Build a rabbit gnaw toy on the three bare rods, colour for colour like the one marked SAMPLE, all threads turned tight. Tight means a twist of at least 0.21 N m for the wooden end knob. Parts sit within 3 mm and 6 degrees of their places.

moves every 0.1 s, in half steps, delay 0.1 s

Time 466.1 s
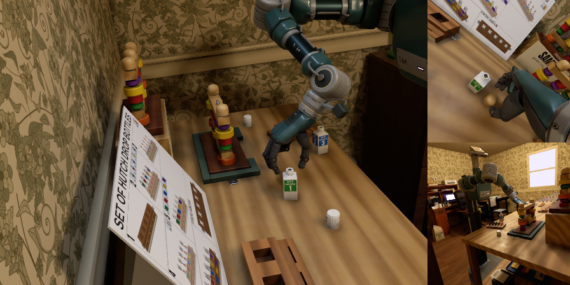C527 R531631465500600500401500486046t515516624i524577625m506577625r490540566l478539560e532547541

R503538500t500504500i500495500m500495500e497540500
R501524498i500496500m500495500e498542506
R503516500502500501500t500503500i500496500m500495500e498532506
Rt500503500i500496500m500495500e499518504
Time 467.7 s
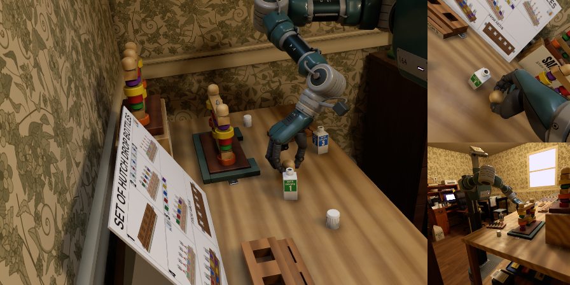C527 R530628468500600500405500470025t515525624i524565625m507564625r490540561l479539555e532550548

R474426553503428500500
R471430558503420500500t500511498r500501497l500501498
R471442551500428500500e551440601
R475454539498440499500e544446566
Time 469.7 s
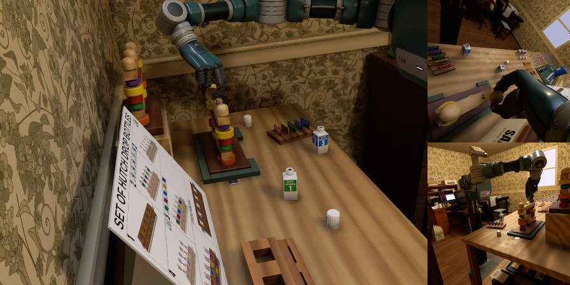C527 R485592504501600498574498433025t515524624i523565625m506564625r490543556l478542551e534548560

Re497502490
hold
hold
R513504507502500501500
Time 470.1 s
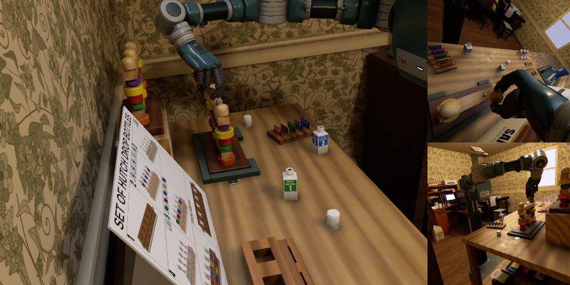C527 R485592504501600499575499434025t515524624i523565625m506564625r490543556l478542551e534548558

R521506515
R525508520
R520506517
R514508508
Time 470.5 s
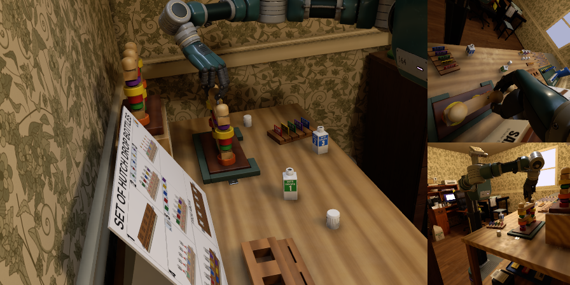C527 R488594507500600500575500434025t515524624i523565625m506564625r490543556l478542551e535548564

R507508500
hold
R501504498
R503502500
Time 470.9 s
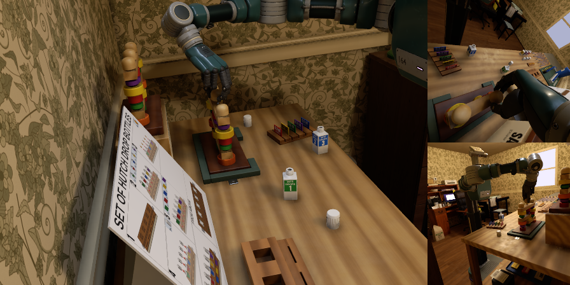C527 R489595508500600500575500434025t515524624i523565625m506564625r490543556l478542551e535549566

hold
hold
hold
Rt499512498i500495499
hold
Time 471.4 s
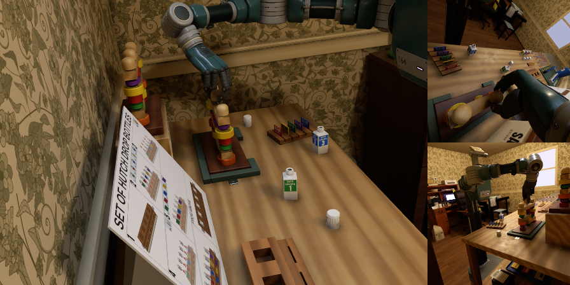C527 R489595508500600500575500434025t515524624i523565625m506564625r490543556l478542551e535549566

R504498498
hold
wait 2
R504500498
R504504498
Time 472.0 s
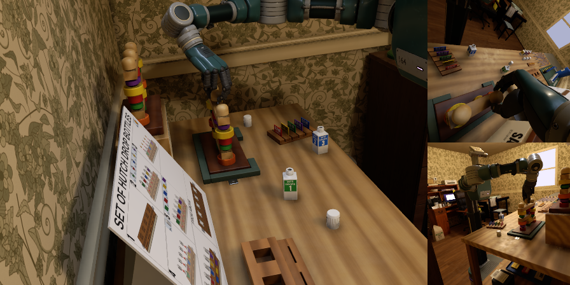C527 R489595508500600500575500434025t513524624i524565625m506564626r490543556l478542551e535549566

Rt502512497
R503504500
R503504500
R503506500
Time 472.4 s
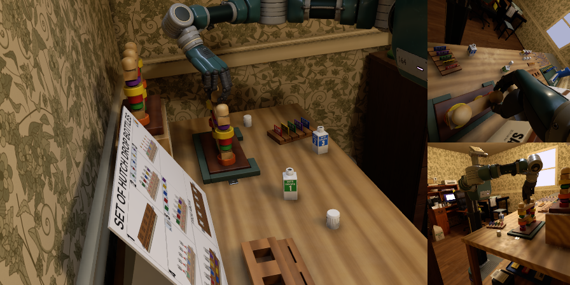C527 R489596508500600500575500434025t514525624i524565625m506564626r490543556l478542551e535550566

R504504498
R504504498
R502504497
R504498498
hold
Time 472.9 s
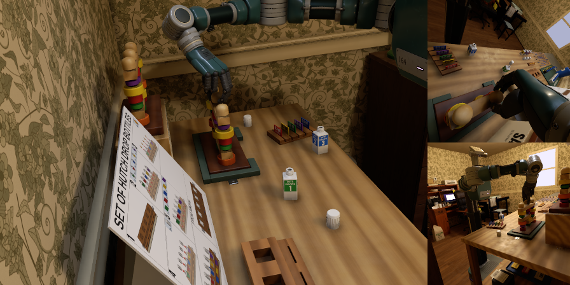C527 R489597508500600499575499434025t515525624i524565625m506564625r490543556l478542551e535550566

hold
hold
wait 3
R501500498500524500500t501518495i498492498m500492497
R501500498500562500500t501520494i498491497m500491496
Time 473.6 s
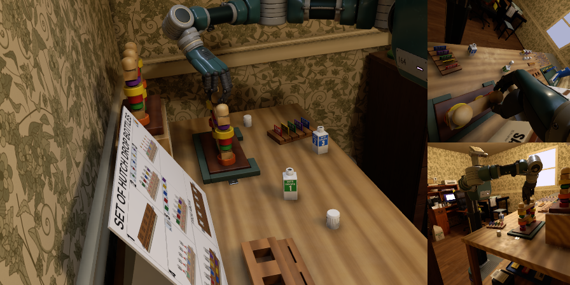C527 R489597508500600500575499434025t515524624i524565625m506564625r490543556l478542551e535550567

R503500500500588500500t502522494i498490497m500490496
R503498500500598500500
R503498500500598500500t503521494
R503498500500600500500
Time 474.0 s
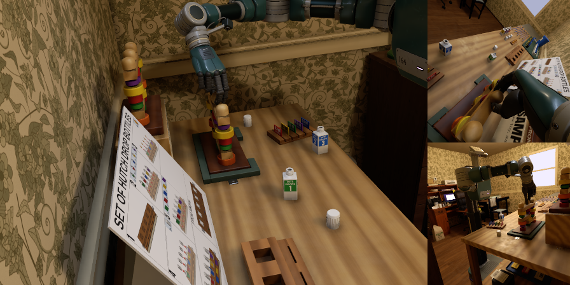C527 R489597508500600500532500405024t513525624i524564625m506564625r490543556l478542551e541551581

R504498498500600500500
R504498498499598502500
R504498498499598502500
R505498496500598500500
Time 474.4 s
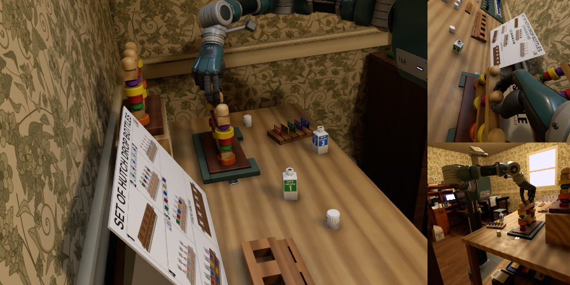C527 R489597508501600501464501407024t513525624i524564625m506564625r490543556l478542551e549547593

R505498496500598500500
R503498495500598500500
R502498494500600500500
R502498494500600500500t505521494
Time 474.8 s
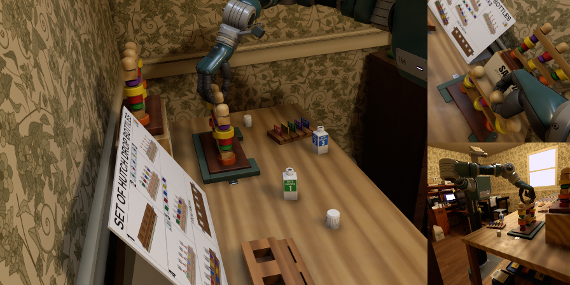C527 R489597508501600500413501451024t513525624i524564625m506564625r490543556l478542551e550539593

R503498495500600500500
R503498495500600500500
R503498495502600501500
R503498495502598501500
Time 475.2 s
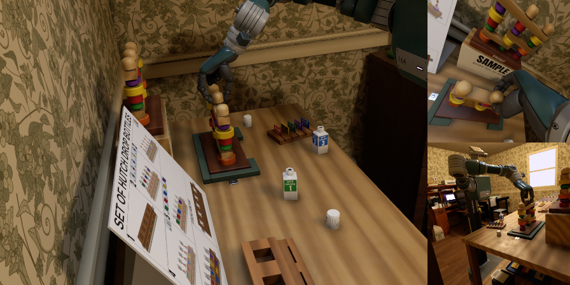C527 R489597509501600498402501518024t513525624i524564625m506564625r490543556l478542551e544536582

R503498495500598500500t506521494m500489496
R502498497500600500500
R503498495500600500500
R503498495500600500500
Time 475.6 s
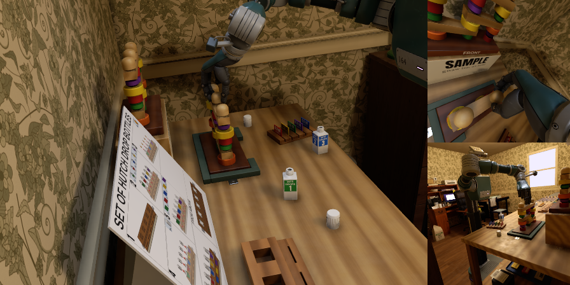C527 R489597509499600498435501576024t514525624i524564625m506564625r490543556l478542551e538536566

R503498495500598500500
R502500497501598498500
R502500497501598498500
R502498497500586500500
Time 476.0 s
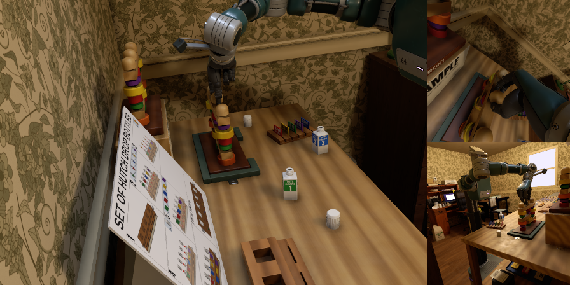C527 R489597509498600500498500600024t514525624i524565625m506564625r490543556l478542551e534540552

R502498497500550500500
hold
hold
R501498498499496502500t504518495i498491497m500491497e503486495
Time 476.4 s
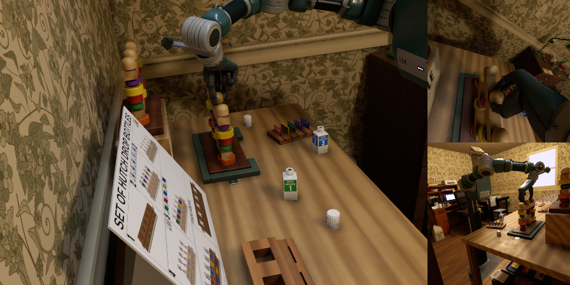C527 R490597509498600501537500593024t515525624i524565625m506564625r490543556l478542551e534536545

R501498498499492502500t501508499i499496499m500496499e505480496
R501498498499486502500t500499500i500501500m500501500e506480499
R501498498500476500500
R501498498500440500500t500499500i500502500m500502500
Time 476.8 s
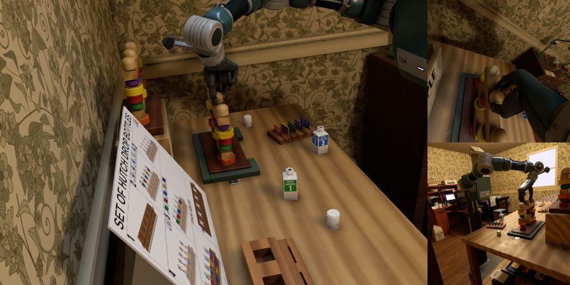C527 R490597509497600500532500595026t515524625i524566625m506564626r490543556l478542551e535533545

R501498498500404500500t500498500i500502500m500502500
R504496498500384500500t500496500i500505500m500504500
R504496498503380500500t500495500i500507500m500509499r500499502l500500503e520472576
R501498498503378500500t500497500m500507500r500498506l501498505
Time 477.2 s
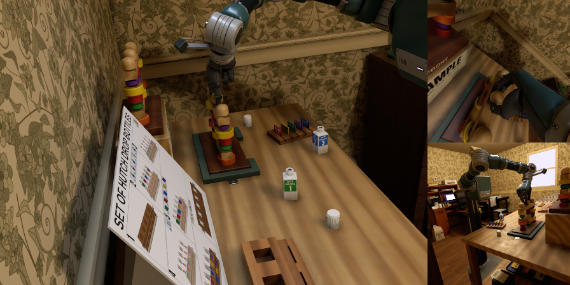C527 R489597509499600498465501594034t515521624i524570626m506569626r490543556l478542551e539527558

R501498498502378501500t500499500m500504500r500499504l501497506e528488594
R501498498502380501500r500499506l500499503
R503498500502380501500r500499505l500500502
R501498498500384500500r500498503l500500502e536526597
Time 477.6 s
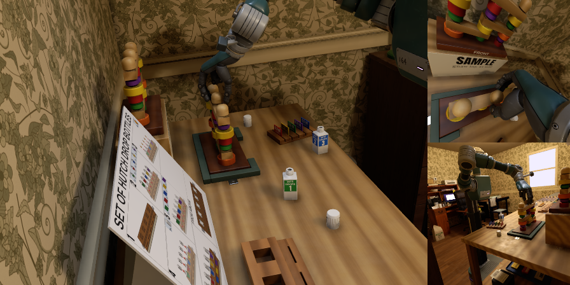C527 R489597508500600499411501545041t515519624i524574625m506575626r490541561l478540557e543525572

R501500498500388500500r500500502l501499502
R501498498500400500500r500500501l501500501
R500500500500412500500l501500501e519530548
R498498499499418502500
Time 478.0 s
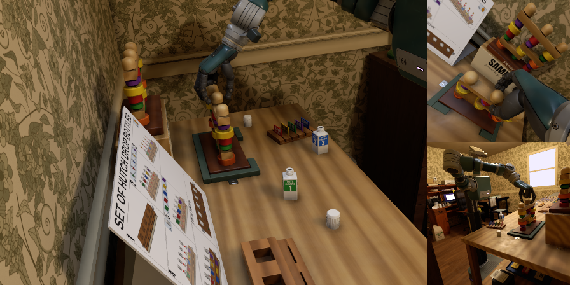C527 R490597508501600500408501462041t515519624i524574625m506575626r490540566l479539559e551532591

R500500497499420502500
R500500500500422500500e496534509
R500500500500422500500
R501498498500418500500
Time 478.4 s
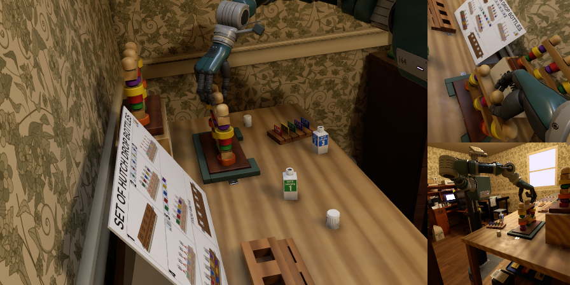C527 R489597508501600500437501422041t515519624i524574625m506575626r490540566l479539559e551537594

R504500498500412500500e471546475
R504500498500404500500
R502500497502394501500
R502500497502384501500e449530409
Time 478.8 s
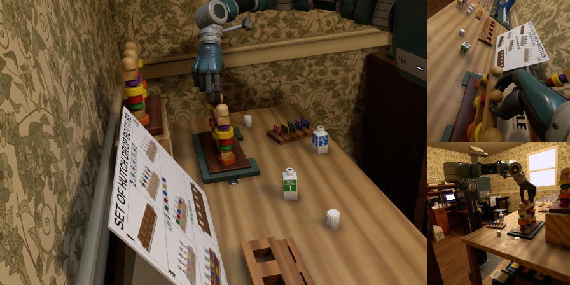C527 R489597508501600501492501400041t515519624i524574625m506575626r490540566l479539559e546545589

R503500495502378501500
R503500495502378501500e453504373
R505500496502378501500
R504496498502388501500
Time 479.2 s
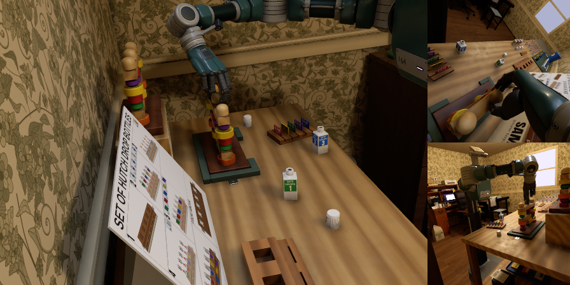C527 R489597508500600500568500427041t515519624i524574625m506575626r490540566l479539559e536549569

R506498499503430500500
R504498501504472501500
hold
hold
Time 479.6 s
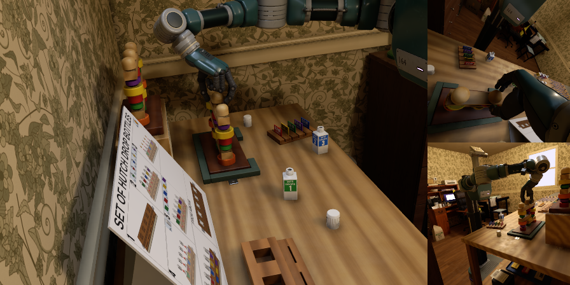C527 R489597508500600499596500471041t515519624i524574625m506575626r490540566l479539559e533549554

Rt500504500i500496500m500496500
R504500498502504501500t500509500i500491500m500491500
R506500502500508500500t500512500i500488500m500488500
R505500503500510500500t500504499i500498499m500498499
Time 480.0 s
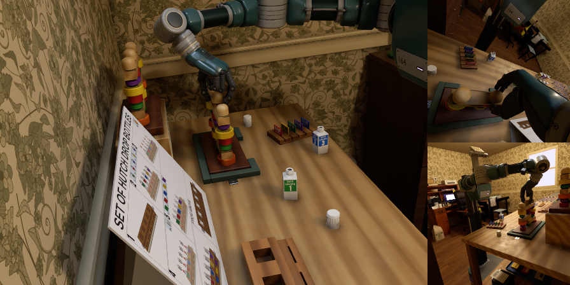C527 R489597508500600500596500470033t515523624i524570626m506571626r490540566l479539559e533549554

R504500501500510500500t501509498i499498499m500499498r500500498l500500498
R503500500502512501500t503517495i499495498m500495497r500500497
R503498500500516500500t503519495i499493498m500493497l501500497
R506498499500522500500t504519494i499491497m500491497r500500497
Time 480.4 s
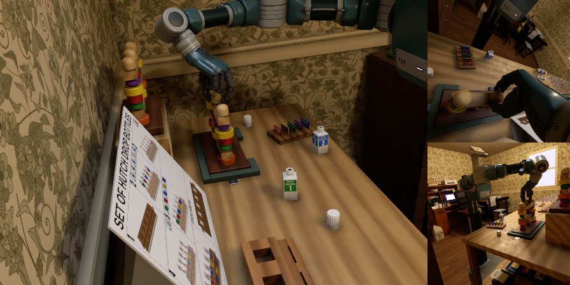C527 R489597509499600500593501463026t514526624i523567625m506567625r490540564l479539558e533549557

R506498499500532500500i499490498r500500497l501501498
R503498500500558500500t504519495i499491498l500500498
R503498500500584500500r500500497l500500498
R503498500499598502500
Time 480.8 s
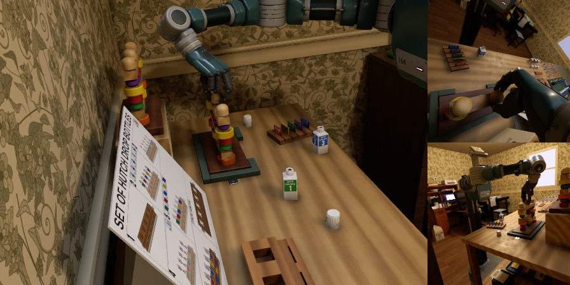C527 R489597508500600501581501442024t514527624i524566625m506566624r490540561l479540555e534550564

R503498500499600502500r500501497l500501498
R503498500498600499500
R501498498498600499500
R501498498500600500500r500501498l500501498
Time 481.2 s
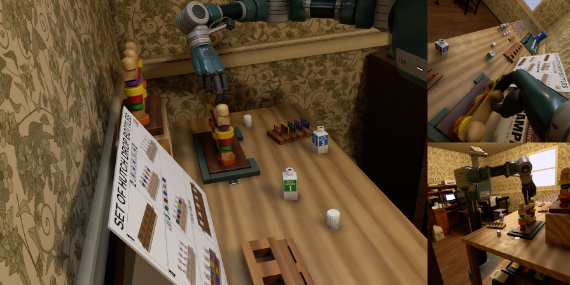C527 R489597508500600502526501404024t514527624i524566625m507566625r490541558l478541553e541551582

R503498500499600502500
R503498500499600502500
R501496498499600502500r500502499
R501496498500600500500
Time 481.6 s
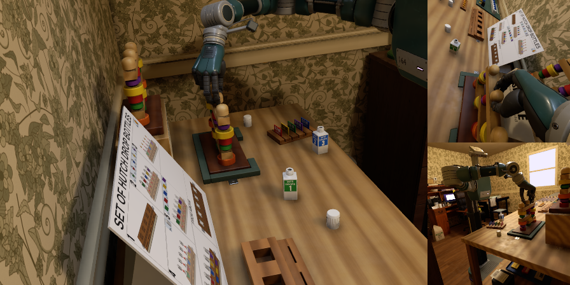C527 R489597509501600501459502409024t515527624i524567625m507567625r490541556l478542551e549547594

R502496497500600500500
R502496497500600500500
R502496497499600502500
R501496498499600502500
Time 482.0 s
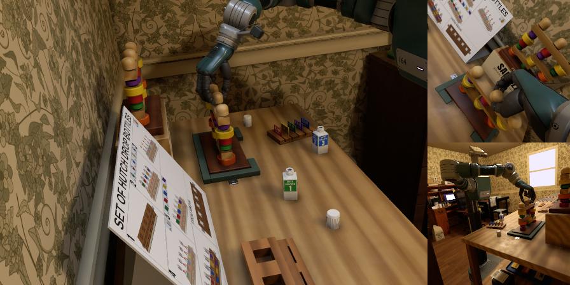C527 R489597508503600500410503457024t515527624i524567625m507566625r490543556l478542551e549540592

R501496498497598500500
R501496498498600499500
R502496497498600499500
R502496497500600500500
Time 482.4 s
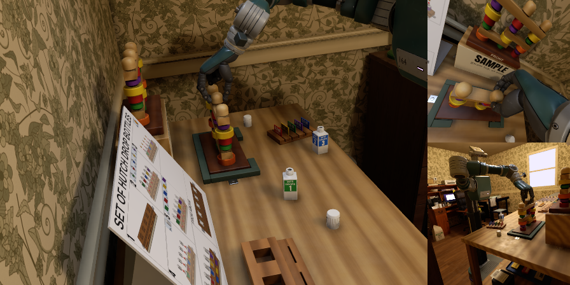C527 R489597509502600497403502524024t515527624i524566625m507566625r490543556l478542551e543537581

R504496498500600500500
R504498498498600499500
R504496498498600499500
R504496498498600499500
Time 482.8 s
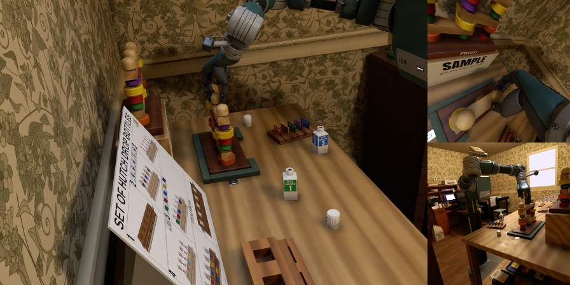C527 R489597508499600497441502581024t515527624i524566625m507566625r490543556l478542551e537539566

R504498498500600497500
R504498498500598497500
R504496498498598499500
R504496498498572499500
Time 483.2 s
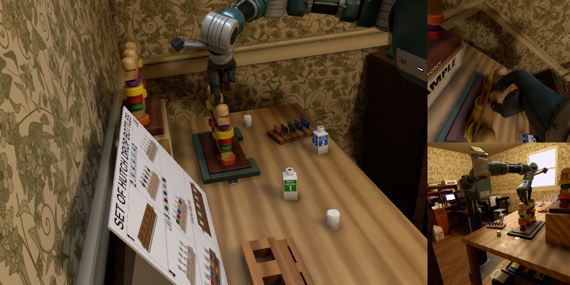C527 R489597508497600498514502599024t514527624i524566625m507566624r490543556l478542551e534538549

R504496498498536499500
hold
hold
R502496497503496500500t503517495m499493498e504488488
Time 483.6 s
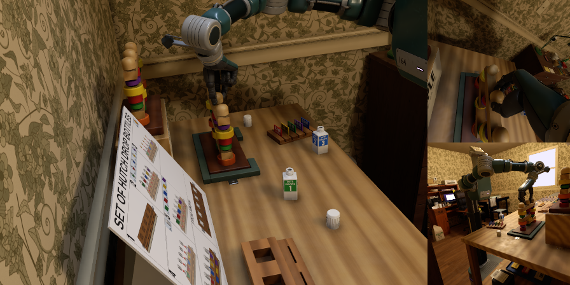C527 R489597508497600499538502593024t515527624i524566625m507566624r490543556l478542551e534537546

R502496497504490498500t501508498i499496499m500497499e503486485
R502496497503486500500t500499500i500501500m501500500
R504496498500476500500i500501500m501501500e504484501
R503496500500442500500t499498500i500501500m500502500
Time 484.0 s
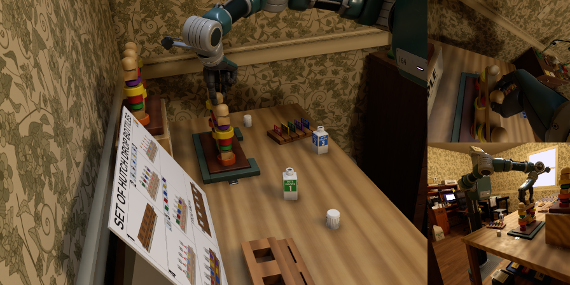C527 R489597508498600501532500595026t515526624i524568625m506567625r490543556l478542551e535535545

R503498500502404501500t499498500i500502500m500502500
R503500500502382501500t500496500i500503500m500503500e517466566
R503500500502378501500t500494500i500505500m500506500r500498504l500499504
R503498500503378500500t500496500m500504500l500499503e523480588
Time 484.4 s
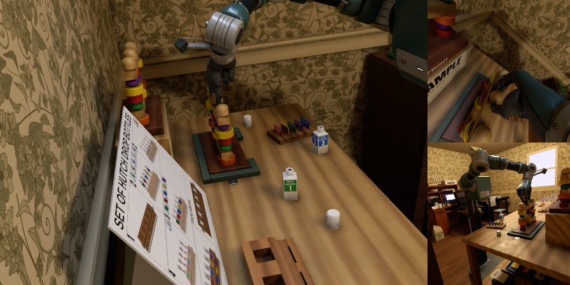C527 R489597508498600499475500597032t515523624i524570625m507570625r490543556l478542551e537528554

R504498498503380500500t500498500r500498507l501498505
R501498498500380500500i500501500l500500503e531504604
R501500498500380500500l500500503
R503498500502382501500r500500502l500500502e538522598
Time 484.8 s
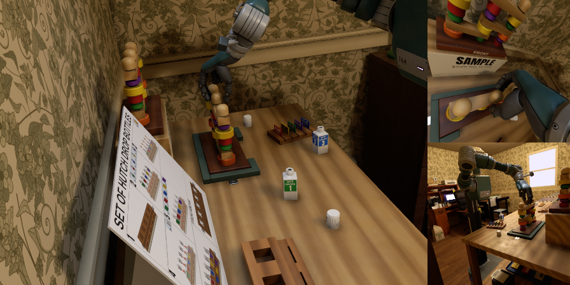C527 R489597508500600499411500545040t515519624i524574626m507574625r490540562l478540556e543526572

R504498498502388501500r500500502
R501498498500398500500r500500502l501500501
R500500500500410500500l501500501e521532550
R500500500497418500500
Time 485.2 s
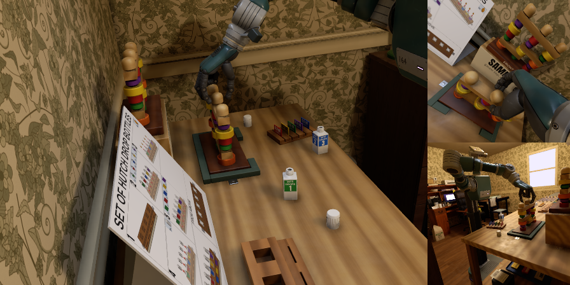C527 R490597508501600500405501468040t515519624i524574626m507574625r490540565l478540558e550531589

R501500498498422499500l500499501
R501500498500422500500e496534509
R501500498500422500500
R501500498500418500500
